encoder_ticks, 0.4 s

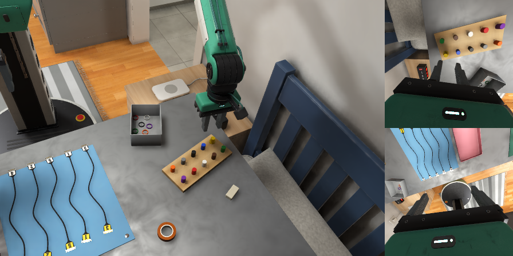R joints 110 12 -88 87 -72 97 -103, 575 43 298, 0 -1 -100, 0 -100 1, 110. L joints -55 122 31 78 116 -67 6, 631 571 90, -1 -1 -100, 1 -100 1, 33. Torso joints 612. Camera 1176 241 819, -58 29 -77, 33 94 10
3297,2180,1048,3040,1225,3148,875,110,1423,3436,2396,2932,3362,1287,2114,33,612

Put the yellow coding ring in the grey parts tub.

3298,2179,1048,3038,1226,3149,875,110,1427,3455,2366,2924,3390,1310,2102,33,611
